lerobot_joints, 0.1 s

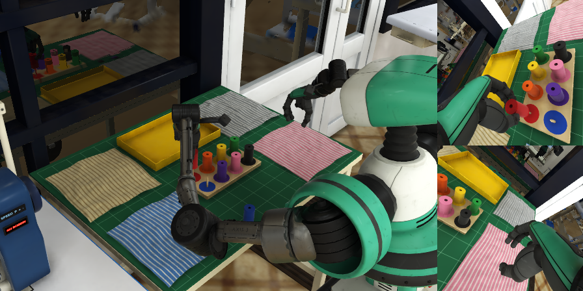R joints 108 75 -92 122 -113 69 -129, 511 -262 950, -1 0 -100, 100 1 -1, 38, tips 15 20 124, 24 73 125, 7 73 125, -10 41 66, -22 39 60. L joints 71 25 -47 81 59 -75 -4, 633 65 908, 1 1 -100, -73 68 0, 21, tips 15 -28 125, 24 -65 125, 7 -62 126, -10 -43 56, -22 -42 51. Torso joints 199. Base. Camera -272 853 1764, 58 -58 -57, -68 -73 4
{"right_j1.pos": 107.6, "right_j2.pos": 75.4, "right_j3.pos": -91.8, "right_j4.pos": 122.3, "right_j5.pos": -113.4, "right_j6.pos": 68.9, "right_j7.pos": -129.2, "right_grip.pos": 40, "right_thumb_x.pos": 14.5, "right_thumb_y.pos": 20.1, "right_thumb_z.pos": 124.2, "right_index_x.pos": 24.1, "right_index_y.pos": 73.4, "right_index_z.pos": 125.1, "right_middle_x.pos": 6.6, "right_middle_y.pos": 72.8, "right_middle_z.pos": 125.4, "right_ring_x.pos": -9.8, "right_ring_y.pos": 40.6, "right_ring_z.pos": 66.0, "right_little_x.pos": -21.7, "right_little_y.pos": 38.7, "right_little_z.pos": 59.9, "left_j1.pos": 71.2, "left_j2.pos": 24.8, "left_j3.pos": -47.0, "left_j4.pos": 81.1, "left_j5.pos": 58.5, "left_j6.pos": -75.2, "left_j7.pos": -3.8, "left_grip.pos": 21, "left_thumb_x.pos": 15.0, "left_thumb_y.pos": -27.7, "left_thumb_z.pos": 124.5, "left_index_x.pos": 23.8, "left_index_y.pos": -64.9, "left_index_z.pos": 125.2, "left_middle_x.pos": 6.6, "left_middle_y.pos": -61.7, "left_middle_z.pos": 125.9, "left_ring_x.pos": -10.1, "left_ring_y.pos": -43.0, "left_ring_z.pos": 55.7, "left_little_x.pos": -21.8, "left_little_y.pos": -41.9, "left_little_z.pos": 50.5, "t1.pos": 198.6, "forward.pos": 0.0, "left.pos": 0.0, "turn_left.pos": 0.0}

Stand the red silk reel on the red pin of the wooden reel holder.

{"right_j1.pos": 107.6, "right_j2.pos": 75.4, "right_j3.pos": -91.8, "right_j4.pos": 122.3, "right_j5.pos": -113.4, "right_j6.pos": 68.9, "right_j7.pos": -129.2, "right_grip.pos": 40, "right_thumb_x.pos": 14.6, "right_thumb_y.pos": 20.0, "right_thumb_z.pos": 124.2, "right_index_x.pos": 24.0, "right_index_y.pos": 73.5, "right_index_z.pos": 125.1, "right_middle_x.pos": 6.5, "right_middle_y.pos": 73.4, "right_middle_z.pos": 125.4, "right_ring_x.pos": -9.9, "right_ring_y.pos": 40.7, "right_ring_z.pos": 65.7, "right_little_x.pos": -21.1, "right_little_y.pos": 39.2, "right_little_z.pos": 59.6, "left_j1.pos": 70.7, "left_j2.pos": 24.7, "left_j3.pos": -47.1, "left_j4.pos": 81.0, "left_j5.pos": 58.2, "left_j6.pos": -74.6, "left_j7.pos": -3.9, "left_grip.pos": 6, "left_thumb_x.pos": 16.0, "left_thumb_y.pos": -40.6, "left_thumb_z.pos": 121.4, "left_index_x.pos": 23.6, "left_index_y.pos": -59.8, "left_index_z.pos": 124.1, "left_middle_x.pos": 6.0, "left_middle_y.pos": -55.4, "left_middle_z.pos": 123.6, "left_ring_x.pos": -10.2, "left_ring_y.pos": -43.2, "left_ring_z.pos": 55.5, "left_little_x.pos": -21.4, "left_little_y.pos": -41.9, "left_little_z.pos": 50.5, "t1.pos": 198.6, "forward.pos": 0.0, "left.pos": 0.1, "turn_left.pos": 0.0}
